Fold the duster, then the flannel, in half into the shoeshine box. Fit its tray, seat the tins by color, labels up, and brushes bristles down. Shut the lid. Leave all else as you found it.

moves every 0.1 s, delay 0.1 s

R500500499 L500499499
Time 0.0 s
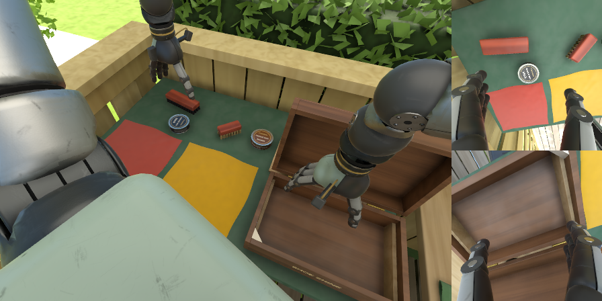C553 R555614305500600501425500566126t500425645i523574647m500574647r477574647e604517255 L460603394499600500575500434126t500576645i523426647m500426647r477426647e432491332 E542553

R500498499 L500498499
R500494498e500495500 L500494499e500495500
R500489498e500490500 L500489498e500489501
R500485499e500485500 L500484498e500485501
R500481499e500482500 L500480498e501482500
R500476499e500478499 L501475499e501479499
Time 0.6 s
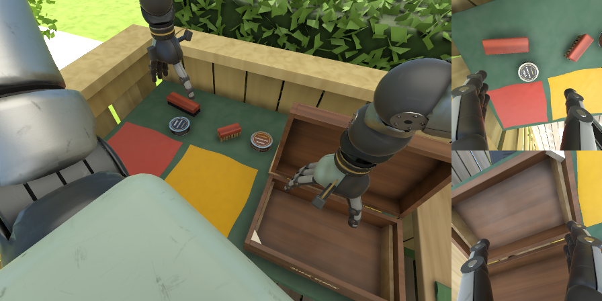C553 R555614305500600500425500566126t500425645i523574647m500574647r477574647e604517255 L460602394499600500575500434126t500576645i523426647m500426647r477426647e432491332 E542553

R500475498e500478499 L500475499e501478499
R500476498e500478499 L500476499e501478499
R500479499e500480500 L500478498e501480500
R500480499e500481500 L500479498e500480500
R500481499e500481500 L500480499e500481501
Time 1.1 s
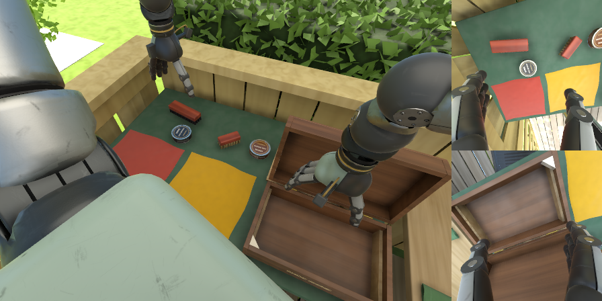C553 R555612305500600500425500566126t500425645i523574647m500574647r477574647e604516255 L460601394500600500575500434126t500576645i523426647m500426647r477426647e433490331 E542553

R500480498e500481500 L500480499e501481501
R500480499e500480500 L500479498e501480501
R501479499e500480500 L500478498e500480500
R501480499e500480500 L500479498e500480501
R500481498e500481500 L500481498e501481502
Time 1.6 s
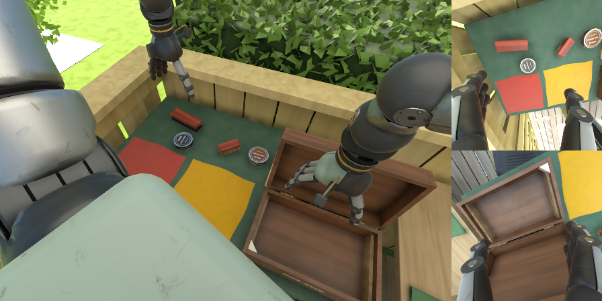C553 R555612305500600500425500566126t500425645i523574647m500574647r477574647e604516255 L460600394500600500575500434126t500576645i523426647m500426647r477426647e432490331 E542553

R500480498e500480500 L500480499e501480501
R500479498e500480500 L500478499e501480500
R500480499e500481500 L500479498e500481501
R500480499e500481501 L500480498e500480501
R500479498e500479500 L500479498e501479501
